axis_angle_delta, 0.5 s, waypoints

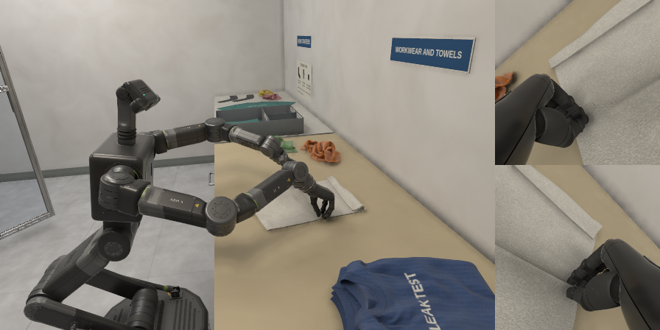R 742 -137 818, 3 1 -100, 99 12 3, 0, tips 15 37 125, 21 51 126, 3 53 126, -12 47 122, -28 49 109. L 712 113 817, 3 0 -100, -99 -12 -3, 0, tips 13 -43 122, 21 -47 124, 1 -50 125, -12 -47 122, -28 -49 110. Base. Camera 389 -1172 1458, 8 92 -37, 99 -11 -6

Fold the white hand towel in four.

right position: -0.1 -0.1 2.2; rotation: -0.12 -0.95 -0.28 1.8; gripper: 0.0; thumb: 0.5 3.9 -2.0; index: -0.2 -2.1 -1.1; middle: 0.1 -1.1 -0.5; ring: 0.0 0.0 0.0; little: 0.0 0.0 0.0
left position: -0.1 0.2 2.2; rotation: 0.11 -0.99 -0.08 1.4; thumb: 0.6 -2.8 -1.4; index: -0.2 1.7 -0.9; middle: 0.4 1.2 -0.6; ring: 0.0 0.0 0.0; little: 0.0 0.0 0.0
base: 0.0 0.0 0.0
